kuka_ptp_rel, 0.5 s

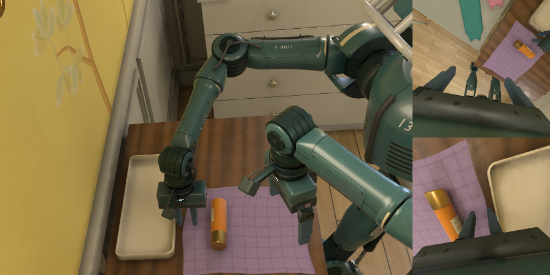R joints 96 25 -112 75 -80 72 -21, 547 -146 36, 0 0 -100, 93 -36 0, 26. L joints 125 34 -97 101 -59 97 -112, 400 116 300, 0 0 -100, 0 -100 0, 110. Torso joints 354. Base. Camera 673 676 1103, -17 -70 -69, -94 33 -10

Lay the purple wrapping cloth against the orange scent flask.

R: PTP_REL {A1 -1.68, A2 -0.65, A3 -0.28, A4 -1.48, A5 -0.50, A6 -1.06, A7 -0.59}
